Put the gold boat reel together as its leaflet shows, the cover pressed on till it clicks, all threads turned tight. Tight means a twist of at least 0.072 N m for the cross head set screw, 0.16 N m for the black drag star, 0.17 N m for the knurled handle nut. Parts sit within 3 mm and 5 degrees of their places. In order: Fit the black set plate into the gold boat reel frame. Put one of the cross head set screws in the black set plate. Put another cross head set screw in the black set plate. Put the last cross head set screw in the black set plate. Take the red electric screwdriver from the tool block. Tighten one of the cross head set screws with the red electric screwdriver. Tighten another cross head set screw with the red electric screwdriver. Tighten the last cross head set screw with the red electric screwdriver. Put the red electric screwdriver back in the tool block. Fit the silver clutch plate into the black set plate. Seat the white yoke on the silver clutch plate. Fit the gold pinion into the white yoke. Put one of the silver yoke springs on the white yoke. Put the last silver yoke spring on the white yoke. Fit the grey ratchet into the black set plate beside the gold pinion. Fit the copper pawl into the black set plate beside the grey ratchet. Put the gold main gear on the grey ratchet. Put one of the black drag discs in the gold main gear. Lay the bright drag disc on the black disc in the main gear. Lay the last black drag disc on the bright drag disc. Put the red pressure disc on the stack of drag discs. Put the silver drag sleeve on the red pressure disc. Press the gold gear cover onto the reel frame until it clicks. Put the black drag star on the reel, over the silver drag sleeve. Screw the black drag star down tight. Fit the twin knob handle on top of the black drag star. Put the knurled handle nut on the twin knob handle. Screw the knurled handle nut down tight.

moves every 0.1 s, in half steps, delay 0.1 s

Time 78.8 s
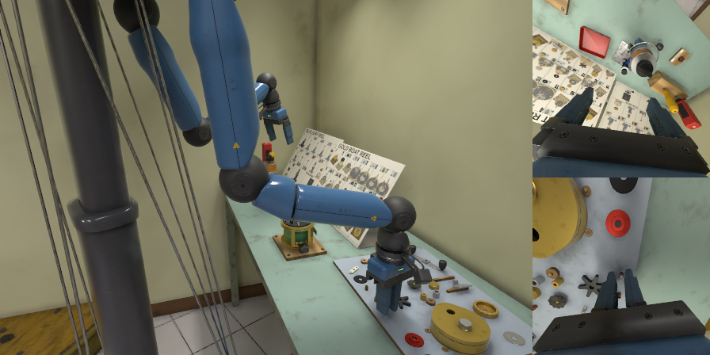C517 R564625400500600500412500452017e488544398 L512558560523596518437500578094e442537504

hold
hold
hold
hold
hold
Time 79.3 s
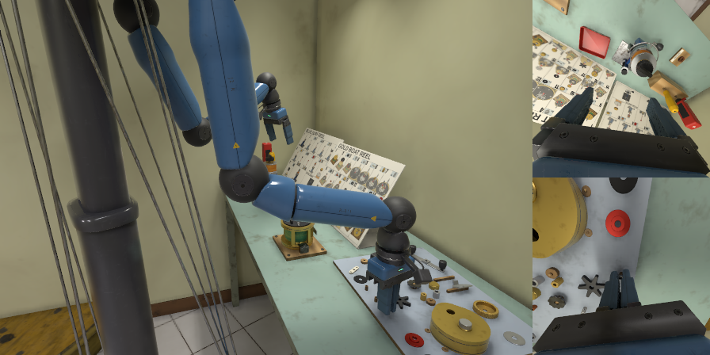C517 R564625400500600500412500452008e488544398 L512558560523596518437500578094e442537504

hold
R500480502
R496460507
R485460521
R473466539500498500500
